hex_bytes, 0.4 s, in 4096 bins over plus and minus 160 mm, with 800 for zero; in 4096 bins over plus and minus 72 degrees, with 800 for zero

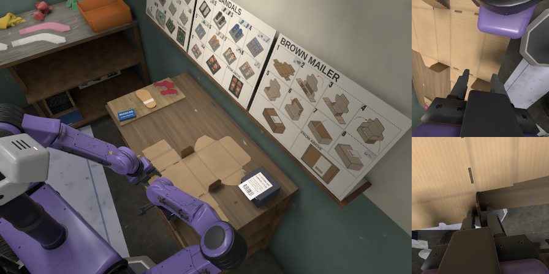R -153 1046 444, 4 100 3, 59 0 -81, 30. L -224 963 560, 30 93 22, -75 37 -55, 50. Base. Camera 1884, -1 78 62, 100 1 0

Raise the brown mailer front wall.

7FE7FE80A8058117F9FFF800800800800800800783800800800
